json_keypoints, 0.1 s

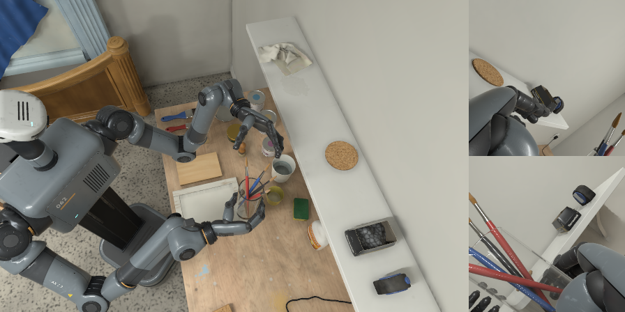R 593 212 1404, -5 100 0, 100 5 1, 40, tips 17 16 123, 26 73 124, 6 71 124, -15 72 120. L 544 332 1471, 42 -91 -5, -91 -42 0, 96, tips 17 13 122, 29 -103 125, 6 -107 125, -18 -107 121. Camera 692 -65 2240, -22 39 -89, 86 51 1
{"right": {"points": [599.1, 92.6, 1404.4, 563.0, 210.9, 1404.1, 622.8, 214.0, 1404.8], "thumb": [16.9, 15.6, 123.1], "index": [26.0, 73.4, 124.2], "middle": [5.6, 70.5, 123.9], "ring": [-14.8, 71.9, 120.5]}, "left": {"points": [494.1, 440.3, 1476.3, 491.7, 307.2, 1470.9, 597.0, 355.9, 1470.5], "thumb": [17.0, 12.8, 121.7], "index": [28.7, -102.7, 124.6], "middle": [5.6, -107.2, 124.6], "ring": [-18.0, -107.2, 121.1]}}

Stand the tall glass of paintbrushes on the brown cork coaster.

{"right": {"points": [598.5, 96.9, 1402.2, 568.8, 215.4, 1402.0, 614.0, 218.0, 1402.5], "thumb": [19.5, 42.6, 118.1], "index": [26.0, 56.4, 120.2], "middle": [5.6, 60.9, 120.2], "ring": [-16.8, 66.9, 119.5]}, "left": {"points": [502.9, 426.8, 1468.6, 496.0, 293.7, 1468.9, 602.9, 338.7, 1467.4], "thumb": [16.9, 12.9, 121.6], "index": [29.0, -105.8, 123.3], "middle": [5.6, -107.6, 123.9], "ring": [-18.3, -107.3, 120.6]}}
